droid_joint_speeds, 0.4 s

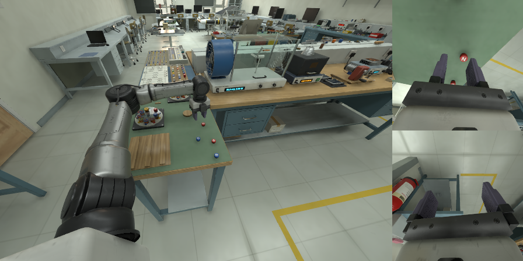R joints 10 112 4 107 115 -96 17, 364 -514 236, 0 0 -100, 0 100 0, 94. L joints -45 92 46 95 92 -92 -80, 408 602 65, -1 0 -100, 100 6 -1, 41. Torso joints 222. Base. Head 69 45. Camera 189 76 510, 25 67 -70, 93 -36 0

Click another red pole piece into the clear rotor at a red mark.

[0.00, 0.00, 0.00, 0.00, 0.00, 0.00, 0.00, 0.00, -0.14, 0.14, -0.12, -0.03, 0.07, 0.27, 0.06, 0.56, 0.000, 0.000, 0.000, 0.000, 0.00, 0.00]
